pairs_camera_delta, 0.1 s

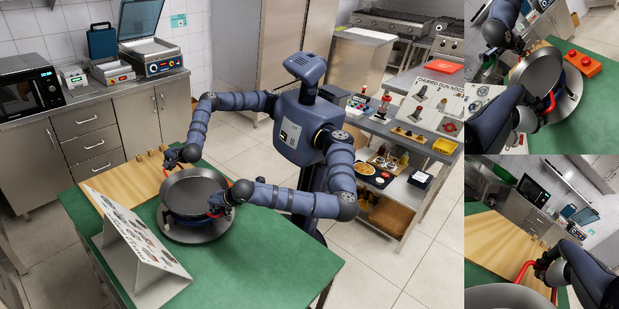R -274 56 1285, -24 64 73, -63 -68 39, 0, tips 16 41 124, 25 50 126, 7 47 123, -10 43 56, -22 41 51. L -33 216 1069, -4 81 58, 67 45 -59, 0, tips 16 -40 124, 24 -51 126, 6 -47 124, -10 -43 56, -22 -42 51. Base. Camera 1819, 2 -81 -59

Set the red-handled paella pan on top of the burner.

R: position x=+0 y=+2 z=+3 rotation rx=+0.0 ry=-0.2 rz=-0.1 thumb thumb_x=+0 thumb_y=+17 thumb_z=-6 index index_x=-4 index_y=-10 index_z=-4 middle middle_x=-1 middle_y=-5 middle_z=-3 ring ring_x=+0 ring_y=+0 ring_z=+0 little little_x=+0 little_y=+0 little_z=+0 | L: position x=+0 y=+3 z=+3 rotation rx=+0.0 ry=+0.0 rz=+0.1 thumb thumb_x=+2 thumb_y=-16 thumb_z=-6 index index_x=-3 index_y=+10 index_z=-4 middle middle_x=+0 middle_y=+5 middle_z=-3 ring ring_x=+0 ring_y=+0 ring_z=+0 little little_x=+0 little_y=+0 little_z=+0 | base forward=+0 left=+0 turn_left=+0.0
